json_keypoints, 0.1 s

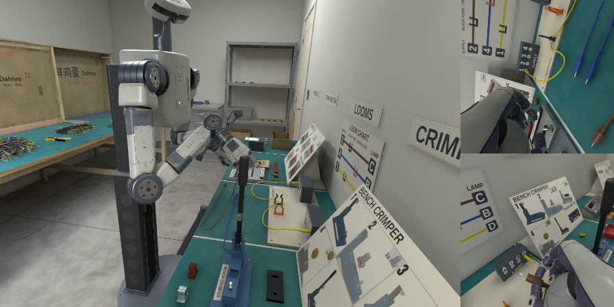R 448 -122 1020, 62 28 -73, 43 -90 2, 0, tips 17 35 106, 19 56 108, 7 45 63, -10 43 56, -22 42 51. L 317 150 908, 16 57 -80, -97 22 -4, 10, tips 18 -29 107, 18 -66 108, 7 -43 74, -10 -40 66, -21 -40 59. Base. Camera 476 -953 1333, -15 94 -31, 99 17 4
{"right": {"points": [373.4, -155.1, 1107.7, 443.9, -112.7, 1019.7, 452.5, -130.9, 1020.1], "thumb": [17.3, 35.1, 105.7], "index": [18.7, 55.6, 107.9], "middle": [6.7, 44.9, 63.0], "ring": [-9.8, 42.9, 56.1], "little": [-22.1, 41.6, 51.0]}, "left": {"points": [297.8, 81.4, 1004.1, 302.4, 153.6, 907.3, 332.0, 146.9, 908.4], "thumb": [17.7, -29.1, 106.6], "index": [17.6, -65.6, 108.3], "middle": [6.6, -43.3, 74.3], "ring": [-9.9, -40.2, 66.0], "little": [-21.2, -39.5, 59.5]}, "base": [0.0, 0.0, 0.000]}

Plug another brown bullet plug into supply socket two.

{"right": {"points": [379.0, -171.0, 1115.6, 455.4, -136.7, 1029.0, 461.6, -156.1, 1029.1], "thumb": [20.3, 51.1, 96.7], "index": [21.7, 39.6, 96.9], "middle": [6.6, 44.6, 63.0], "ring": [-9.9, 43.0, 55.9], "little": [-21.5, 41.7, 51.6]}, "left": {"points": [280.6, 81.2, 970.1, 278.2, 153.6, 873.3, 308.4, 149.7, 874.4], "thumb": [17.9, -28.3, 106.9], "index": [17.0, -65.9, 108.5], "middle": [6.6, -43.4, 73.6], "ring": [-10.0, -40.2, 65.3], "little": [-20.9, -39.6, 59.5]}, "base": [0.0, -0.1, 0.000]}
